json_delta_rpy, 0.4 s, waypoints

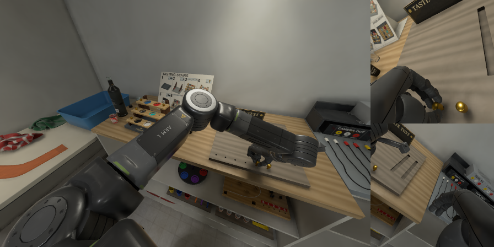R 401 -301 233, 9 2 -100, 96 26 9, 72, tips 15 3 125, 24 90 126, 6 90 125, -10 40 66, -21 39 59. L 538 10 47, 1 0 -100, -69 -72 0, 7, tips 15 -34 124, 25 -56 126, 6 -56 125, -10 -40 65, -21 -39 58. Base. Head 37 34. Camera 85 51 513, 63 50 -59, 60 -80 -3

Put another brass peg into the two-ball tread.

{"right": {"position": {"x": 0.0, "y": 0.1, "z": 0.0}, "rotation": {"roll": -0.1, "pitch": 0.0, "yaw": 0.0}, "thumb": {"thumb_x": 0.1, "thumb_y": 0.1, "thumb_z": 0.0}, "index": {"index_x": 0.0, "index_y": 0.2, "index_z": 0.0}, "middle": {"middle_x": 0.0, "middle_y": 0.2, "middle_z": 0.0}, "ring": {"ring_x": -0.1, "ring_y": 0.1, "ring_z": -0.8}, "little": {"little_x": -0.2, "little_y": -0.1, "little_z": -0.7}}, "left": {"position": {"x": -0.6, "y": 4.4, "z": 36.1}, "grip": 0.00, "thumb": {"thumb_x": 1.4, "thumb_y": -11.4, "thumb_z": -3.5}, "index": {"index_x": -2.0, "index_y": 8.0, "index_z": -3.0}, "middle": {"middle_x": 0.0, "middle_y": 4.0, "middle_z": -2.0}, "ring": {"ring_x": 0.0, "ring_y": 0.1, "ring_z": -4.1}, "little": {"little_x": 0.6, "little_y": 0.0, "little_z": -3.8}}, "base": {"forward": -0.1, "left": 0.1, "turn_left": 0.0}}
